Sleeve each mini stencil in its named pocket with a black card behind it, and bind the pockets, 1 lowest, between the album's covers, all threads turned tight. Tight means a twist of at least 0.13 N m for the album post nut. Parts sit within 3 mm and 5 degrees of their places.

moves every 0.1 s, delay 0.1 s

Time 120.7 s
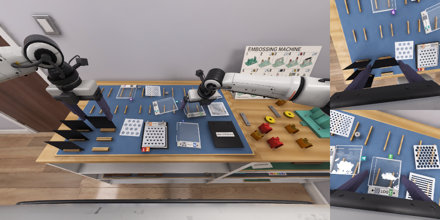C551 R536623355495594534599500515124e599542290 L424596316500600500600500502099e370534264 E500550

hold
R500500500
hold
hold
R500500500500500500496
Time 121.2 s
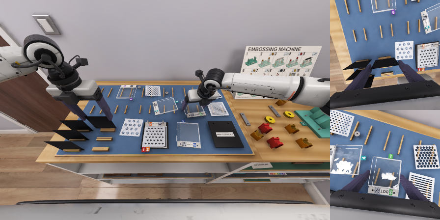C551 R536623355495594534599499515111e598542290 L424596316500600500600500502099e370534264 E500550

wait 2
R500497500
R500493500500499500500
R499489499500497499500
R497487498499494498500
R495489497498490497500
R494492497497486495500
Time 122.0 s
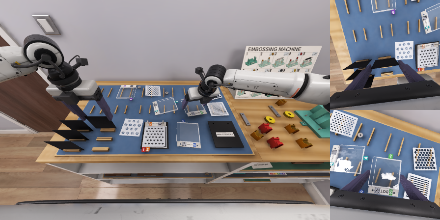C550 R535618355495594533598498520111e599540290 L424596316500600500600500502099e370534264 E500550

R494494496496484495500
R493495495496483495500
R493496495497483495500
R493496495497483495500
R493496495497482495500
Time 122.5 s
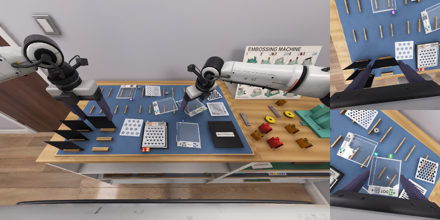C551 R532615352495597526587491549111e595537292 L424596316500600500600500502099e370534264 E500550

R493495496497482496500
R493496495496483496500
R493496495496483496500
R493496496497483496500
R492495495497482497500e492494504 Le500501500
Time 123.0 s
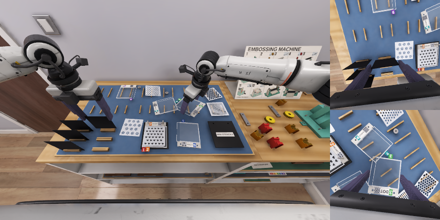C551 R528613350496598518565489576111e591535294 L424596316500600500600500502099e370534264 E500550

R493495495496482497500
R494496495496482498500
R493496495497482498500
R493496495497483498500
R492495495496483498500
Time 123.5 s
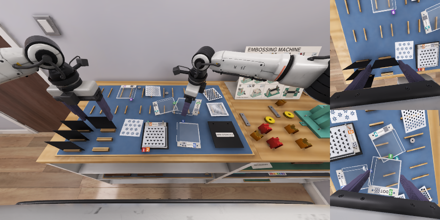C551 R524611347496599510534492594111e587534296 L424597316500600500600500502099e370535264 E500550

R493496496496482498500
R493496496497482499500
R493496495497482499500
R493495495496482499500
R493495495496482500500
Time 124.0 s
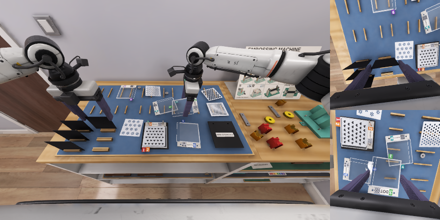C551 R520608344497600502500498600111e582534298 L424597316500600500600500502099e370535264 E500550

R493495495496482500500
R494496495497482500500
R493496495497483501500
R493496495496483501500
R493498495496482501500
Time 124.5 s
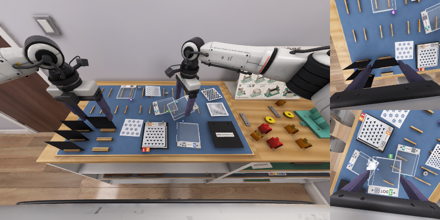C551 R516606341497600494466504594111e577533299 L424597316500600500600500502099e370535264 E500550

R493500495496482501500
R493500496496482502500
R493501496496482502500
R493501495497483502500
R493501495497483502500
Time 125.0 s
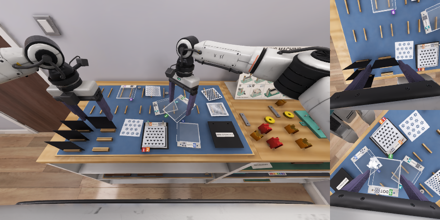C551 R513605339498599486439509578111e572535301 L424597316500600500600500502099e370535264 E500550

R493501495496482503500
R493501495496482503500
R493501495496483503500
R493502495496483504500
R493503496496483504500
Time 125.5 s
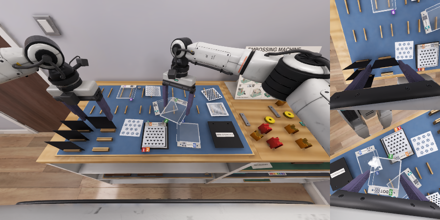C551 R509606336499598479415511552111e566537302 L424597316500600500600500502099e370535264 E500550

R493503496497482504500
R493504495497482504500
R493505495496483505500
R494505495496484505500
R494504496497485505500
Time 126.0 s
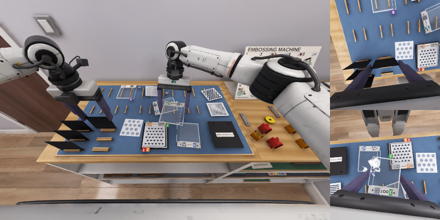C550 R505608333500596471402506520111e560540302 L424597316500600500600500502099e370535264 E500550

R495503497498489503500
R497502498498494502500
R499501499499497501500
hold
hold
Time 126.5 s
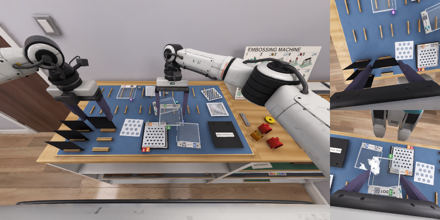C551 R503609332500594466400500499111e556541302 L424597316500600500600500502099e370535264 E500550

R500500500500500500500
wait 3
R496500496
R492501492
R487502486
R482503480
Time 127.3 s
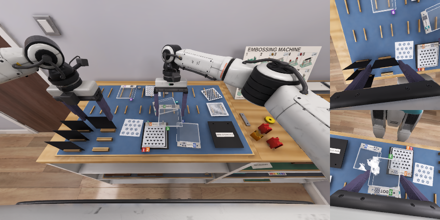C551 R501610330500594466400500499111e556541302 L424597316500600500600500502099e370535264 E500550

R479503477
R478503476
R478503476
R479503477
R483504482
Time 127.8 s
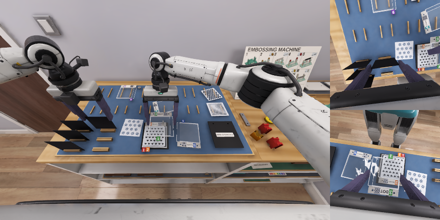C551 R490611318500594467400500499111e554543302 L424597316500600500600500502099e370535264 E500550

R488506487
R494505493
R498503498
R500502500
R500501500
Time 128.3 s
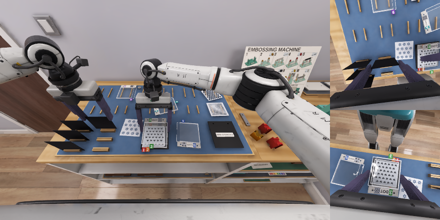C551 R484614311500594466400500499111e552545302 L424597316500600500600500502099e370535264 E500550

hold
R500500500
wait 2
R500501500
R500502500
R500505500500499500500
R500507500
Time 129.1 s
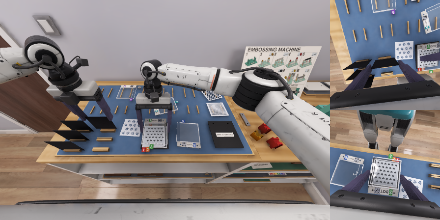C551 R484615311500594466400500499111e552545302 L424597316500600500600500502099e370535264 E500550

R500509500
R500510500
R500510500
R500510500
R500507500
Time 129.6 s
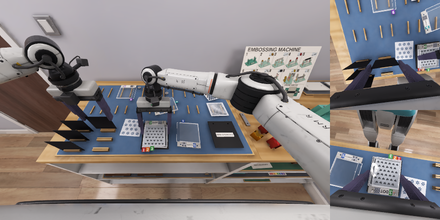C551 R484620311500594466400500498111e551548301 L424597316500600500600500502099e370535264 E500550

R500503500
R500502500
hold
hold
R500502500499500499513
hold
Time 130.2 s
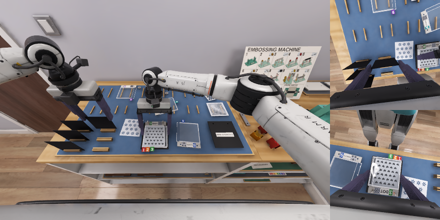C550 R484621311500594466400499498111e551549301 L424597316500600500600500502099e370535264 E500550

hold
hold
hold
hold
R500497500 L502499499500502499500
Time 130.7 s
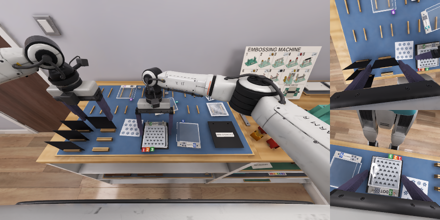C551 R484622311500594465400499498124e551549301 L424597316500600500600500502099e370535264 E500550

R500494500 L505498499500504498500
R500489500 L509498497500506495500
R501482500501501500500 L514497495501509492500
R502479498501504500500e511486502 L518497494501512490500
R505480497501508499500 L520498493502513489500
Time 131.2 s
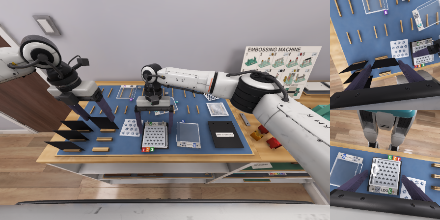C551 R484618311500594466400500498124e552546301 L427596315506600500600494494099e369536262 E500550

R508485496502513499490 L521498493502514489500e495501493
R510490494502516499500 L521498493503514489500
R511493493502517499500 L521499493503513489500
R511494493502517499500 L521500493504513489500
R511494493502518499500 L520499494505513489500
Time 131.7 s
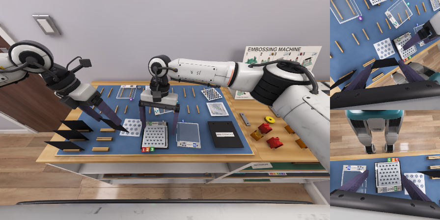C550 R489609309494595471403501523114e563541302 L440595311528596500590474466099e367537258 E500550

R511494493502518499500 L520500493505513489500
R511493493502518499500 L520501493505513489500
R511493493501518500500 L521501493506512489500
R511494493500517500500 L521501493507512489500
R511494493500517500500 L520502493507512489500
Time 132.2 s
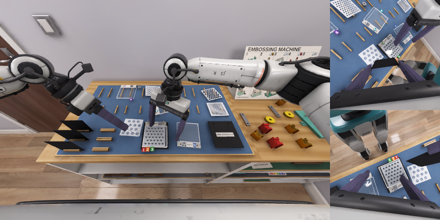C551 R495605305486597479417500555114e577538300 L451595307547588501572462442099e365540254 E500550

R511494494501518500500 L520502493508511489500
R511494494501518501500 L520501493508511489500
R511493493500518501500 L520501493509511489500
R511493493499518501500 L520501493509510489500
R511494493499518501500 L520501493509510489500
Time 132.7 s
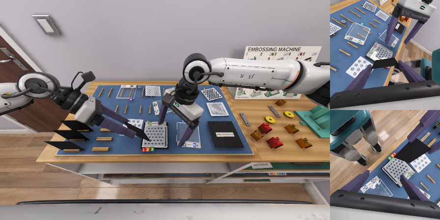C550 R501602301479597486440498580114e589536295 L463596303565576501548460422099e364543251 E500550

R511494493499517502500e519494489 L520501493510510489500
R511493493499517502500 L520501493511509489500
R511493493499518502500 L519502493511509489500
R511494493499518503500 L519501493511508489500
R511494494498517503500 L519501493511508489500
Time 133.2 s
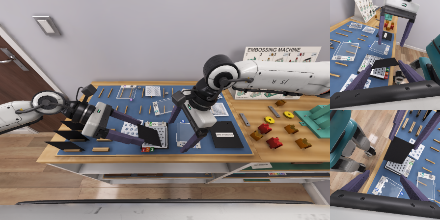C550 R507598298472596493471498596114e600534289 L474597300579561502525470408099e364548249 E500550

R509496494498515503500 L519500493512508489500
R506499495498512502500 L519500494512507489500
R503503497499508501500 L519501493512506489500
R500505499499504501500 L518501493512505490500
R500504500 L514500495510504492500e503510502
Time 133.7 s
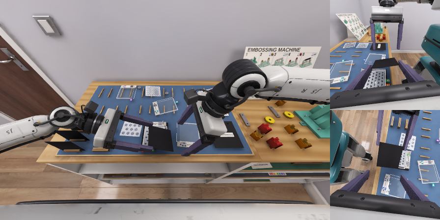C550 R511597295466594499497500600114e608534283 L484597296590543501507488401099e365555249 E500550

R500502500 L509500496507503495500
L505500498504502497500
hold
L501500499
hold
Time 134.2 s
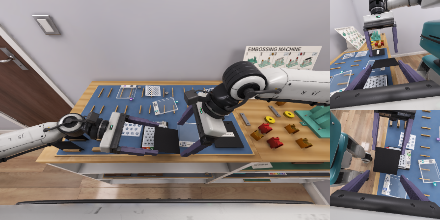C550 R511598295466594499498501600114e608535283 L489597294594534502502499400099e366558249 E500550

hold
hold
L500500500501500499500
hold
L500500500500500500500
hold
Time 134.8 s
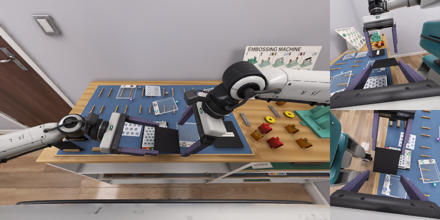C551 R511598295466594499498501600114e608535283 L489597294594533502502500400099e366559249 E500550

L500500500
R499501500
R499503500501500499500e498498502
R498507499e496497503
R496510498500500498500e494502506
R495511499e494504506
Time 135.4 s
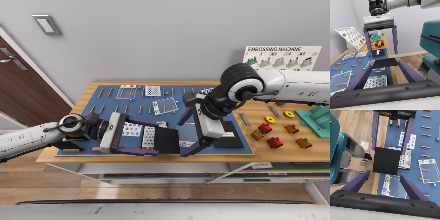C550 R511599294467594500498500600114e607534283 L489597294594534502502500400099e366558249 E500550

R496510500500501499500
R497508500
R498505500
hold
R500501500
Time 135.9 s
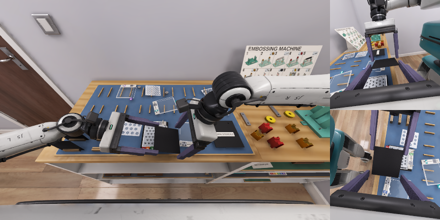C551 R509603294468595500498500600114e605535286 L489596294594534502502500400099e366558249 E500550

R500500500500500500483
R500500500
R500500500
hold
hold
R500500500500500500496
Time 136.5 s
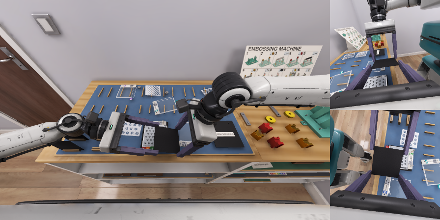C551 R509603294468595500499500600099e605535286 L489596294594534502502500400099e366558249 E500550

hold
hold
L500500500500500500513
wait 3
R502501502500500498500 L498499500
R504502505500500496500 L493497500
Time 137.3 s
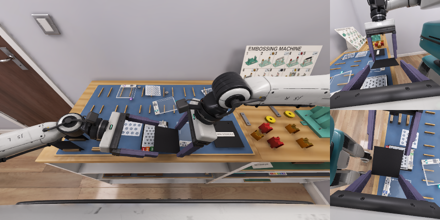C551 R509604294469595500499500600099e605535286 L489596294594534502502500400112e366558249 E500550

R508504510500500493500 L487496502
R513507515500500489500 L483495505499498502500
R516509520501500486500 L484496512497496505508
R517509522501500484500 L489499521494493507500
R516512521500501484500 L494503529493490509500
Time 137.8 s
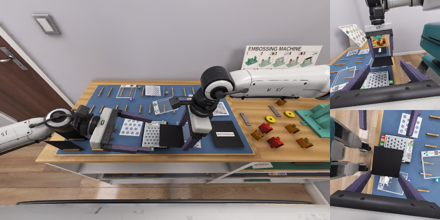C550 R515607302487599500498500600099e599533290 L482594298592539505506497400112e364554246 E500550

R514517518500501487500 L498504533492489510500
R511521513501500491500 L499504534492488511500
R507523507501500495500 L499504533493488510500
R503518503501500497500 L499504527494489508500e509491520
R500511501 L499503518495492506500e507492515
